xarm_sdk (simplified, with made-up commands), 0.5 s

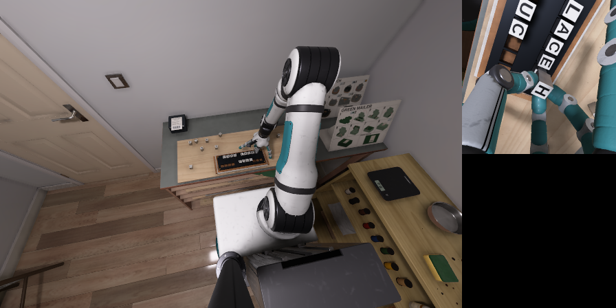R 487 -76 921, 2 9 -100, 89 -46 -3, 14, tips 0 -15 146, 100 -33 140, 10 13 147, -8 11 145, -94 -30 143. Base. Head -10 60. Camera 8 174 1748, 49 -9 -87, -17 -98 0
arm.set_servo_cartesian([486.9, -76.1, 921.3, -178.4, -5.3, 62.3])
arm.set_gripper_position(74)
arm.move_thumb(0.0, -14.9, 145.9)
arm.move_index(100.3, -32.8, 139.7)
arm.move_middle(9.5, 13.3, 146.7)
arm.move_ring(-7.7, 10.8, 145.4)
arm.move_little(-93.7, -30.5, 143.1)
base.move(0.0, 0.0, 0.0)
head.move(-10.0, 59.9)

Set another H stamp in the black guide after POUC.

arm.set_servo_cartesian([438.9, -63.8, 899.4, -177.7, -8.3, 67.4])
arm.set_gripper_position(0)
arm.move_thumb(0.0, -6.7, 141.5)
arm.move_index(100.6, -32.7, 139.8)
arm.move_middle(4.4, 4.5, 141.8)
arm.move_ring(-4.2, 7.1, 142.9)
arm.move_little(-91.0, -29.5, 144.4)
head.move(-10.1, 60.0)
